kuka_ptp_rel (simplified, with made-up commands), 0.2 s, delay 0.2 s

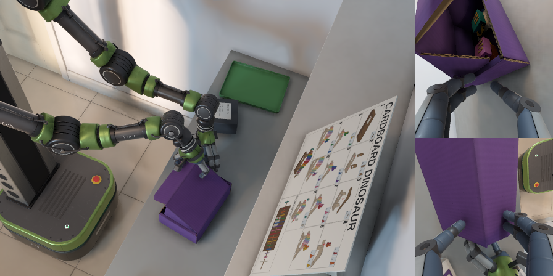R joints -28 39 63 -24 -69 -141, 695 57 928, 2 1 -100, -99 15 -1, 66, tips 0 -42 145, 12 41 146, -12 41 147. L joints 3 34 52 16 -83 -52, 740 132 846, 49 -66 -57, -46 35 -81, 24, tips 0 20 145, 12 -23 147, -12 -19 146. Torso joints 638. Base. Camera 1024 -696 2471, -18 49 -85, 92 40 4

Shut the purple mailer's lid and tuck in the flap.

R: PTP_REL {A1 -0.96, A2 -2.74, A3 2.30, A4 -4.27, A5 3.67, A6 3.01}
R: GRIP(59.4)
R: SET_thumb({thumb_x 0.0, thumb_y 6.9, thumb_z -0.1})
R: SET_index({index_x 0.0, index_y -5.8, index_z 0.1})
R: SET_middle({middle_x 0.0, middle_y -6.2, middle_z 0.2})
L: PTP_REL {A1 0.01, A2 0.07, A3 -0.14, A4 0.01, A5 0.06, A6 -0.02}
L: GRIP(9.0)
L: SET_index({index_x 0.0, index_y 1.2, index_z -0.9})
